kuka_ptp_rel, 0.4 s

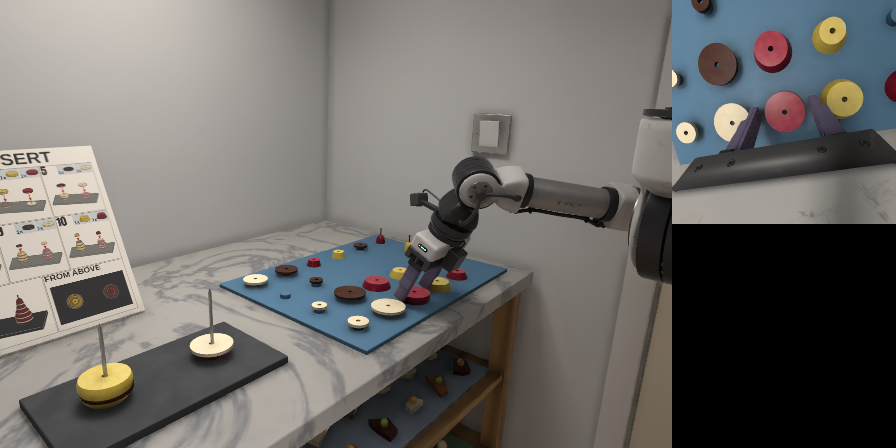R joints 91 80 -88 136 -112 78 42, 646 -123 30, 44 3 -90, 6 -100 -1, 66. Torso joints 622. Base. Camera 174 530 352, 70 -67 -25, -69 -72 2

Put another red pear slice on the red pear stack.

PTP_REL {A1 0.12, A2 -0.59, A3 -0.37, A4 -0.08, A5 -0.62, A6 0.08, A7 -0.27}
